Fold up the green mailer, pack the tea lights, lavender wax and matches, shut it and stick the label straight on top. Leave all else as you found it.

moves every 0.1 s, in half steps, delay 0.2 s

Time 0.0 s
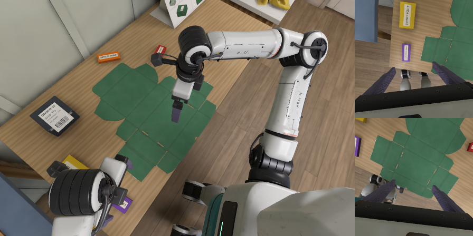C566 R513637324500600500530500595128e587580337 L469641252500600500530500596128e476586178

hold
R500494500 L500494500
R500482500e500482500 L500482500e500482500
R500466500e500464500 L500466500e500464500
R500454500e500456500 L500454500e500456500
R500448500e500454498 L500448500e502454500
R500452500e500456498 L500452500e502456500
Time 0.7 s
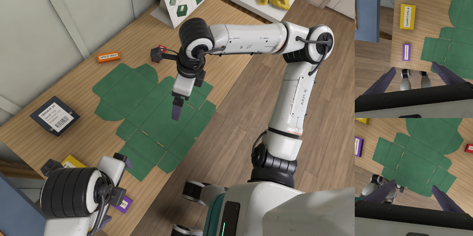C566 R513632324500600500530500595128e587576336 L469635252500600500530500596128e476582179

R500460500e500460500 L500460500e500460500
R500466500e500462502 L500466500e498462500
R500478500e501468504 L500476500e496468499
R500492500
hold
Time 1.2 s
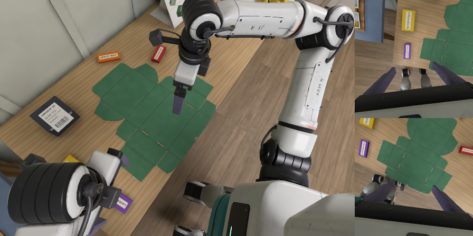C566 R513620324500600500530500595128e587564336 L469623252500600500530500595128e476570179

hold
hold
hold
B499500502
B497500508
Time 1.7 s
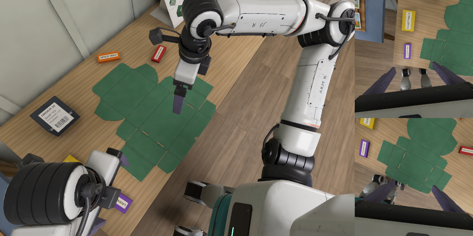C566 R513620324500600500530500595128e587562337 L469623252500600500530500596128e475568178

B494500518
B489500529
R498500498 L500500498 B485499539
B482499548
L500500498 B479499556
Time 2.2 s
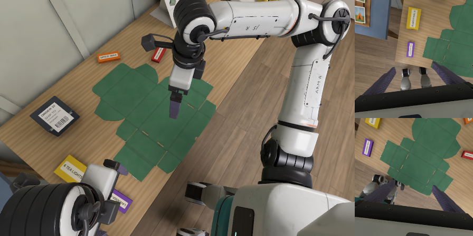C566 R509620319500600500524500597128e583562337 L469623244500600500523500597128e480568173

B476499563
R500498498 B474498569
B473498574
L500500500 B472498577
B471498578
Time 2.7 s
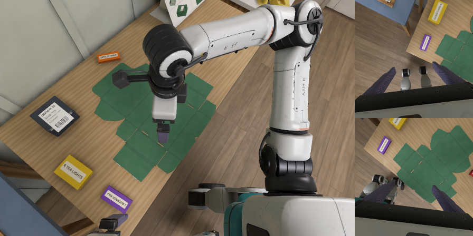C566 R498620299500600500500500600128e566562334 L477623217500600500500500600128e502568151

B471498577
R500500500 B472498576
B473498573
B475498569
B477499563
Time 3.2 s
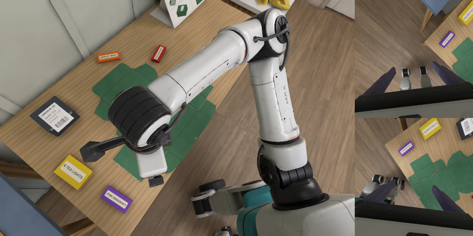C566 R491620272500600500471500596128e546562324 L495623187500600500471500596128e538568131

R500500502 B479499556
B482499548
B486499539
L498500502 B490500529
R500502502 L498500502 B493500518
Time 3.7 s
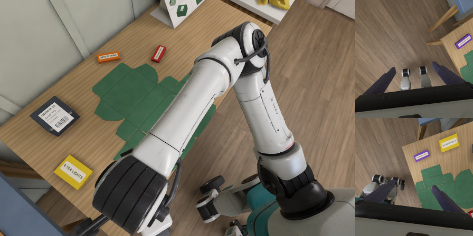C566 R491620251500600500451500587128e533562314 L513623169500600500451500587128e569568123

hold
L500500502 B495500495
B488500482
R502498502 B479501469
L503496505 B470501457
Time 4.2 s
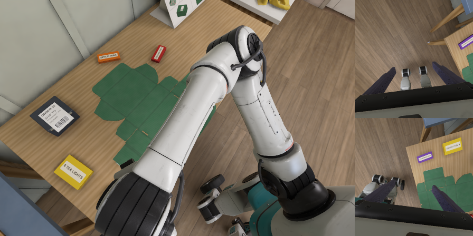C566 R493620249500600500448500585128e531562312 L517623168500600500448500585128e578568124

R503498505 L501498504 B462502447
B456502438
B451503432
B449503428
L500500500 B448504426
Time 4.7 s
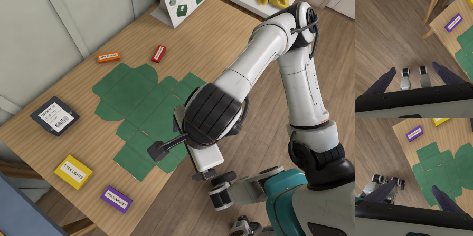C566 R519620281500600500466500594128e564563333 L527623197500600500465500594128e577568140

B449504427
B452503430
B457503437
B462502445
L498500498 B469502455
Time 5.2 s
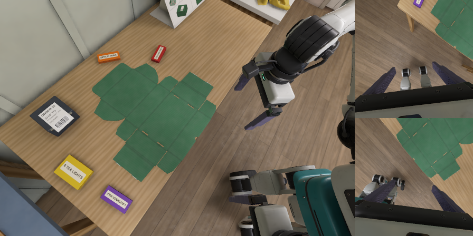C566 R566620316500600500492500600128e624563354 L550623233500600500492500600128e583568165

B477501467
B486500480
R495502497 L496502497 B496500491
L496502497 B506500491
B517500481
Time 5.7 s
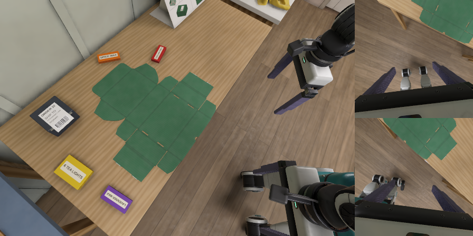C566 R591620328500600500506500600128e659563358 L565623247500600500505500600128e589568177

R500500502 B528499466
L499502504 B537498454
B545497443
R500502502 L500500502 B551497435
L500500502 B556497430
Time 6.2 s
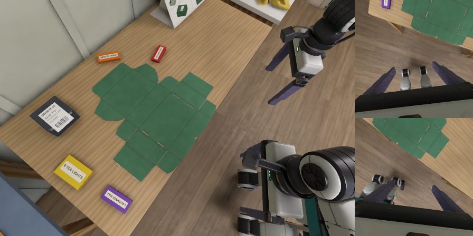C566 R589620338500600500517500599128e660562360 L554623261500600500517500599128e573568186

B558496427
B559496427
B557496429
B552496434
B546497441
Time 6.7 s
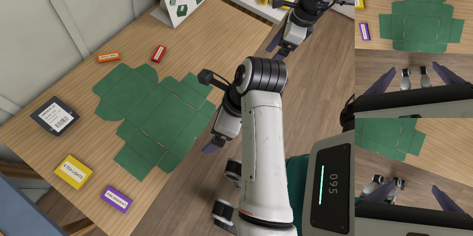C566 R590620363500600500543500590128e664563365 L535623298500600500543500590128e535568220

B539498451
B530499463
B519500476
R500498498 L500498498 B508500489
L501498496
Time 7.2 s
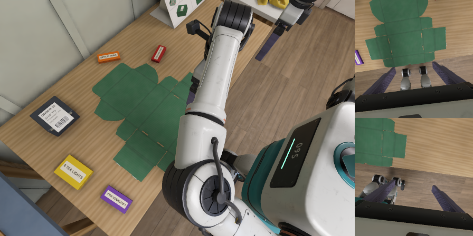C566 R594620380500600500559500580128e668563368 L529623327500600500559500581128e512568253

hold
hold
hold
hold
hold
hold
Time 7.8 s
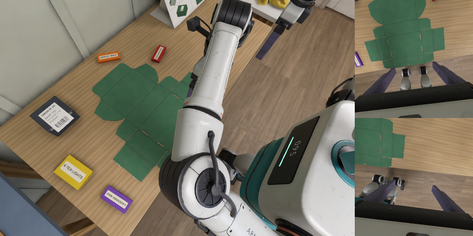C566 R595620381500600500560500580128e668562368 L529623328500600500560500580128e510568256

L504502503500498498500
L509504504501496496500
L515506507504492493500
L522506511505486487500
L530508514506482483500e493504493
L537508520506478479500e493504493
